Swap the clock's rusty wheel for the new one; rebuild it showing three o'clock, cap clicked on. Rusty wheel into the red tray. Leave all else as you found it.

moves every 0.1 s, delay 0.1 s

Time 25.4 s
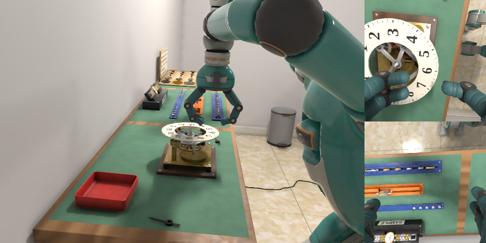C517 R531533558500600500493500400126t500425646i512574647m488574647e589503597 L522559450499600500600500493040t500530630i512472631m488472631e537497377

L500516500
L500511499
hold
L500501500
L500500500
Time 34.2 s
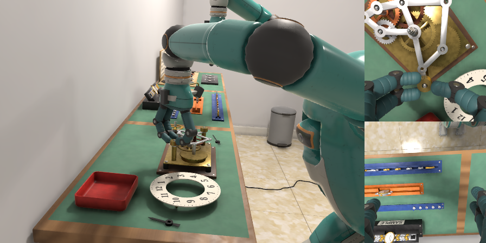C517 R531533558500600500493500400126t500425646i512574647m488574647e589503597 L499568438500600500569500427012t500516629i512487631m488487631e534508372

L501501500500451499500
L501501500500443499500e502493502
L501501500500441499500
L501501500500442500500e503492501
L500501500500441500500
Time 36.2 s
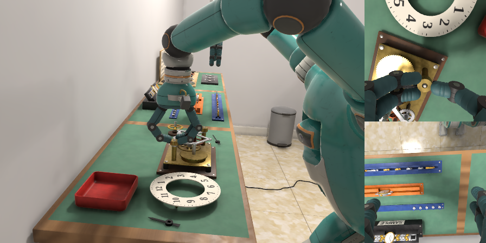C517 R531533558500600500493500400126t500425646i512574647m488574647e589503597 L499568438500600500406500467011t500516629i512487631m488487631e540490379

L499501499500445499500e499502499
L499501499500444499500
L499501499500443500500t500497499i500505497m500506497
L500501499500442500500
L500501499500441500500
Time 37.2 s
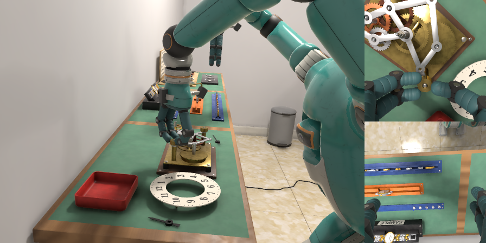C517 R531533558500600500493500400126t500425646i512574647m488574647e589503597 L500568438500600500554500416011t500516629i512487631m488487631e546478389

Lt500498500m500505497
Lt500497499
L500500499500502500500t500498499i500503498m500503498
L500501499500503500500t500499500i500501500m500501500
L500501499500508500500t500501500i500499500m500499500e497506493
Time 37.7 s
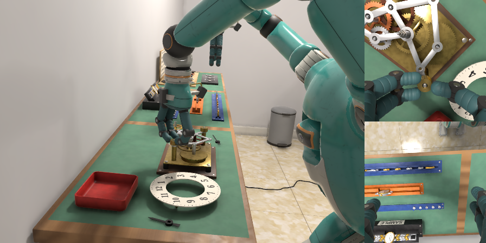C517 R531533558500600500493500400126t500425646i512574647m488574647e589503597 L500568438500600500554500416012t500516629i512487631m488487631e546477390

L500501499500519500500t500503500i500497500m500497500e492516483
L500501499500531500500t500504500i500496500m500496500e487526475
L499500500500543500500e484535472
L499500500500551500500t500501500e487531478
L499500500500553501500m500498499
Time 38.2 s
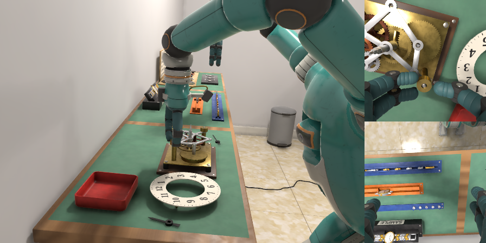C517 R531533558499600500493500400126t500425646i512574647m488574647e589503597 L499568438500600500500500400019t500519629i512483631m488484631e541488380

L500499501500554501500
L500500501500554500500m500499500
L499501500500555500500
L499501500500555500500e497508497
L500500501500555500500t500500501
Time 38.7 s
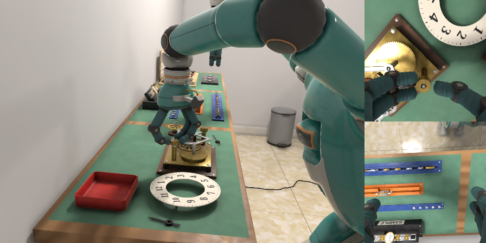C517 R531533558500600500493500400126t500425646i512574647m488574647e589503597 L499568438500600500414500448020t500519629i512483631m488482631e538496376

L500499502500555501500
L500500500500555501500e497507498
L500500500500555500500
L500500501500554500500
L501501501500554500500e498506498
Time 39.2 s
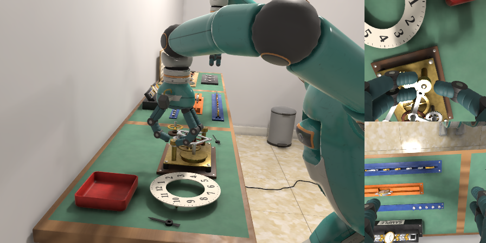C517 R531533558499600500493500400126t500425646i512574647m488574647e589503597 L499568438500600500412500548020t500519630i512483631m488482631e536500374

L501500500500555501500
L501500500500555501500
L501500501500554500500
L501500501500555500500e498505500
L500500500500555501500
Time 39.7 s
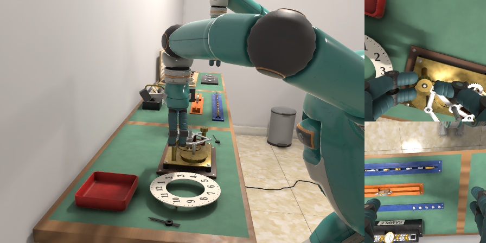C517 R531533558500600500493500400126t500425646i512574647m488574647e589503597 L499568439500600500496500600020t500519630i512483631m488482631e535505373

L500500499500555501500
L501500499500555500500e499505498
L501501500500555500500
L501500500500554500500
L500500499500555500500
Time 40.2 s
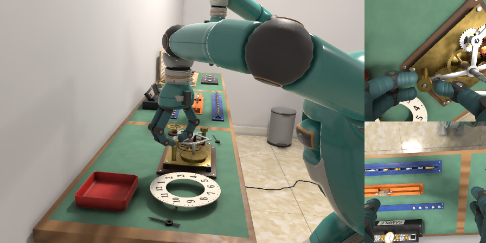C517 R531533558500600500493500400126t500425646i512574647m488574647e589503597 L500568438500600500584500554020t500519630i512483631m488482631e534508372

L500500499500555500500e499504499
L500500500500554501500
L500500500500554501500
L500501499500555500500e499506498
L500500499500550500500
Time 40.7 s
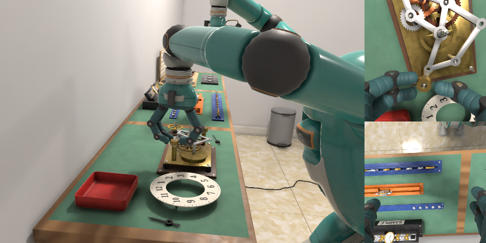C517 R531533558499600500493500400126t500425646i512574647m488574647e589503597 L500568438500600500589500455020t500519630i512483631m488482631e533511371

L500500500500537500500
L500500500500523500500
L500500500500510500500
hold
L500500500
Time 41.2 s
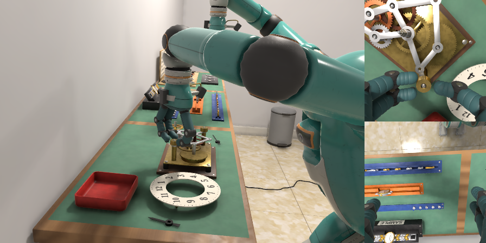C517 R531533558500600500493500400126t500425646i512574647m488574647e589503597 L500568438500600500557500418020t500519630i512483631m488482631e533513371

hold
Lt500495500i500506500m500505500
L500500500500499500500
L500500500500497500500t500495500i500506500m500505500
L500500500500494500500t500501500i500500499m500505500
L500500500500488500500t500500499i500502498m500501499
L500500500500478500500t500498497i500504497m500503497e501495501
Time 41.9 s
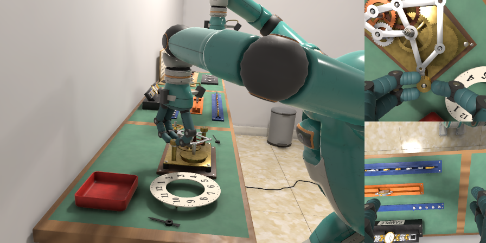C517 R531533558500600500493500400126t500425646i512574647m488574647e589503597 L500568438500600500563500422013t500516630i512486631m488486632e533513371

L500500500500467500500t500497497i500504498
L500500500500455499500t500496499i500504499
L500500500500445499500t500497499m500504499e502493501
L500500500500442500500t500496499
L500500500500442500500t500496498i500505498m500505498
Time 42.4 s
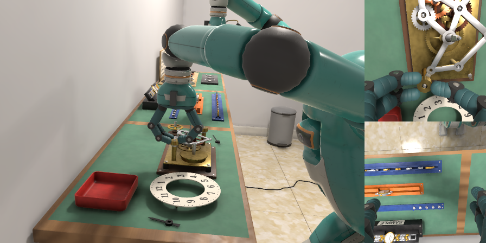C517 R531533558500600500493500400126t500425646i512574647m488574647e589503597 L500568438500600500600500490011t500515629i512487631m488487631e533511372

L500501500500441499500e502493501
L500501500500442499500
L500500500500442500500
L500500500500441500500e502493502
L500500500500441499500
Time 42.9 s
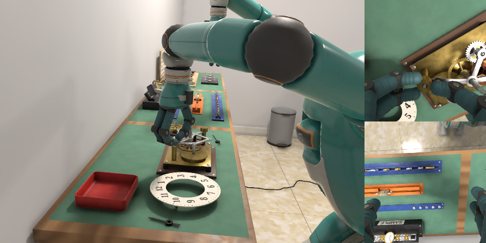C517 R531533558500600500493500400126t500425646i512574647m488574647e589503597 L499568438500600500553500585011t500515629i512488631m488487631e534507372

L500500500500442499500
L500501500500442500500e502492503
L499501500500442500500
L499500500500442500500
L499500500500442500500e503491503
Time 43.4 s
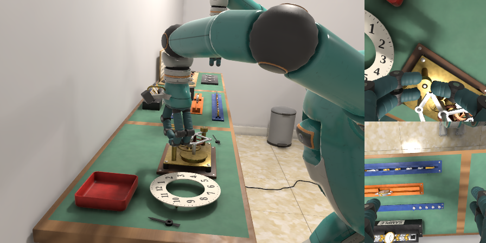C517 R531533558499600500493500400126t500425646i512574647m488574647e589503597 L499568438500600500448500585011t500515629i512488631m488487631e535503374

L499500500500442500500
L499500500500442499500
L499500500501442499500e503492502
L499500499500442500500
L499500499500442500500
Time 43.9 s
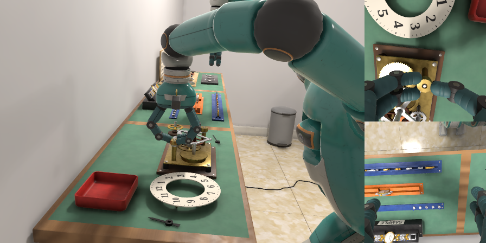C517 R531533558499600500493500400126t500425646i512574647m488574647e589503597 L499568438500600500400500492011t500515629i512488631m488487631e537499375

L499500499500442500500e504490504
L499500499500441500500
L499500499500442500500
L499500499500441500500
L500500499500441499500e504488507
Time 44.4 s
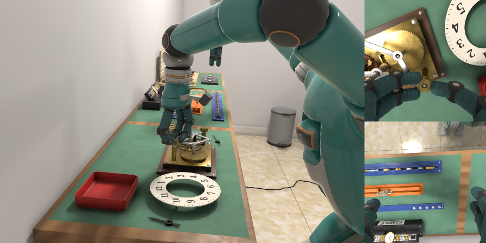C517 R531533558500600500493500400126t500425646i512574647m488574647e589503597 L499568438500600500462500407011t500515629i512487631m488487631e539494377

L500500499500442499500
L500501500500449500500e507482512
L500501500500465500500e513469524
L500501499500477500500e517463533
L499500499500487500500e513474526
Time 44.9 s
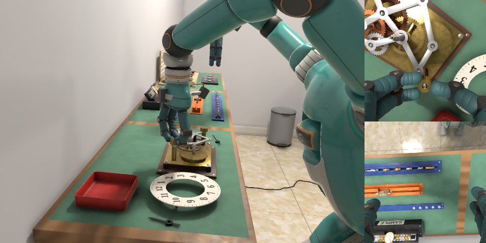C517 R531533558500600500493500400126t500425646i512574647m488574647e589503597 L500568438500600500547500412011t500515629i512488631m488487631e543484384

hold
hold
hold
Lt500497500i500504498m500505497
L499500499499502500500t500498500i500502499m500502499
L499500499499505500500t500500499i500499500m500499500e497505494
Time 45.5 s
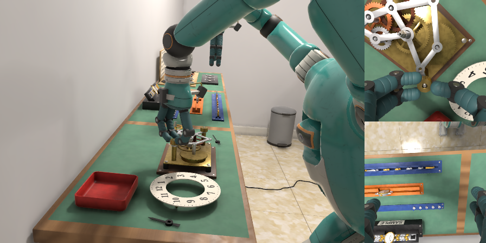C517 R531533558500600500493500400126t500425646i512574647m488574647e589503597 L500568438500600501554500416011t500515629i512488631m488487631e546477390

L499501499500516500500t500502500i500498500m500498500e493514484
L499501499501527500500t500503500i500497500m500497500e489523476
L500501500500540500500t500504500i500497500m500496500e485533471
L500500500500550501500e486534475
L499500499500554501500t500501500i500497500
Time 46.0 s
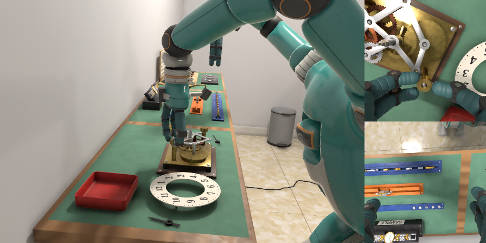C517 R531533558499600500493500400126t500425646i512574647m488574647e589503597 L500568438500600500517500401017t500518629i512484631m488484631e542487381

L499500500500554500500
L499499501500554500500
L500500501500554500500i500500499
L500501500500554500500
L500500500500555501500e498505498
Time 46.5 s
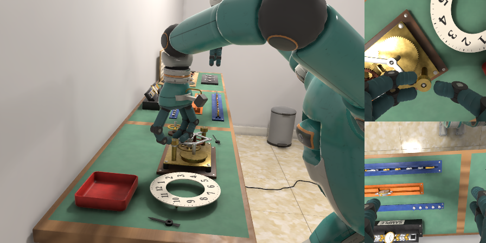C517 R531533558499600500493500400126t500425646i512574647m488574647e589503597 L499568438500600500424500435020t500519629i512482631m488482631e538496376

L499500501500554501500
L500500501500555500500
L500501501500555500500
L500500501500555501500
L501500501500555501500e498505499
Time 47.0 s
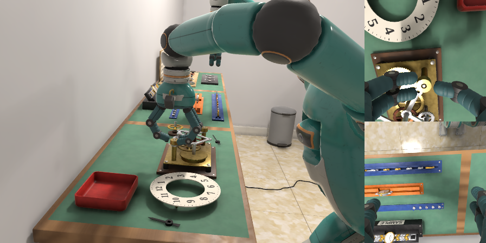C517 R531533558500600500493500400126t500425646i512574647m488574647e589503597 L499568438500600500405500532020t500519629i512482631m488482631e536501374

L501500500500555500500
L501500500500554500500
L500500500500555501500e498507498
L500500500500555501500
L501500500500555500500
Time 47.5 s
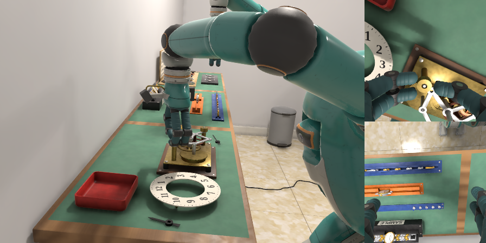C517 R531533558500600500493500400126t500425646i512574647m488574647e589503597 L499568438500600500480500598020t500519629i512482631m488482631e535504373

L501500500500555500500e498505499
L501500500500555500500
L501500500500555501500
L501501500500554501500e499506498
L500500499500554500500
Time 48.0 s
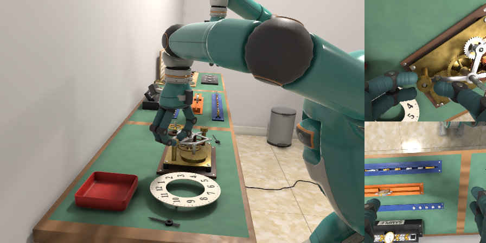C517 R531533558499600500493500400126t500425646i512574647m488574647e589503597 L500568438500600500575500567020t500519629i512482631m488482631e534508372

L500500499500555500500
L500500499500555500500e499504499
L500500499500555500500
L500500500500555501500
L500501500500552501500e499505499
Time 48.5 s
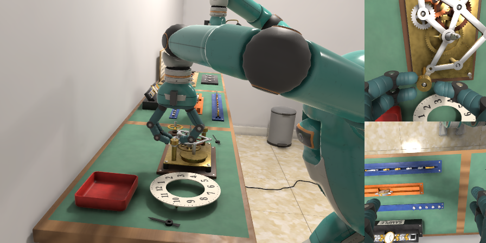C517 R531533558499600500493500400126t500425646i512574647m488574647e589503597 L500568438500600500595500470020t500519629i512482631m488482631e533511371

L500500500500540500500
L500499500500527500500
L500500500500514500500
hold
hold
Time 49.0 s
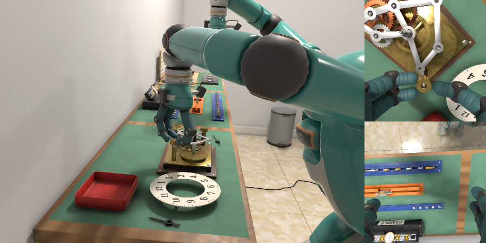C517 R531533558500600500493500400126t500425646i512574647m488574647e589503597 L500568438500600500557500418020t500519629i512482631m488482631e533513371

hold
L500500500500499500500t500495501i500505500m500506500
L500500500500497500500
L500500500500495500500i500505500
L500500500500491500500t500501500i500502500m500501499
L500500500500481500500t500500498i500501499m500502498
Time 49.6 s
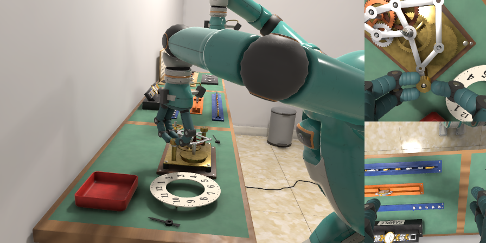C517 R531533558500600500493500400126t500425646i512574647m488574647e589503597 L500568438500600500560500420013t500516630i512486631m488486632e533513371

L500500500500471500500t500497497i500502498m500504497e501494502
L500500500500458499500m500503498
L500500500500447499500t500497499i500502499m500504499
L500500500500443500500e502493501
L500500500500442500500t500497499i500503499
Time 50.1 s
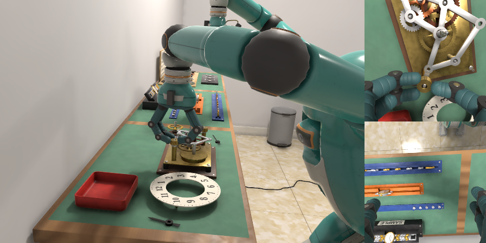C517 R531533558500600500493500400126t500425646i512574647m488574647e589503597 L500568438500600500596500473012t500516629i512487630m488486631e533511372

L500500500500441500500t500496498m500505498
L500500500500442499500i500504498e502493501
L500500500500442499500
L500500500500442500500t500495498
L500500500500442500500m500505498e503492501
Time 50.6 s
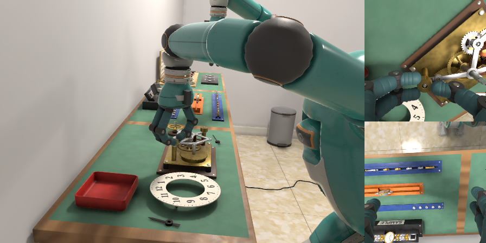C517 R531533558499600500493500400126t500425646i512574647m488574647e589503597 L499568438500600500567500574012t500516629i512487630m488487631e534507373

L500500500500442500500
L499500500500442500500
L499500500500442500500e502492503
L499500500500441500500
L499500500500442500500
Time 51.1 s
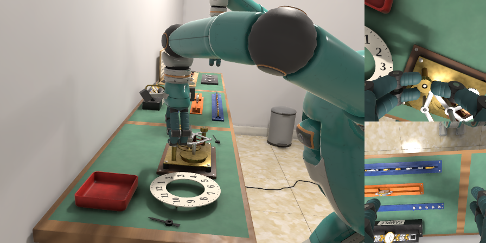C517 R531533558500600500493500400126t500425646i512574647m488574647e589503597 L499568438500600500464500593012t500515629i512487631m488487631e535503374

L499500500501442500500e503492502
L499500499501441500500
L499500499500442499500
L499500499500441499500e503491504
L499500499500442500500
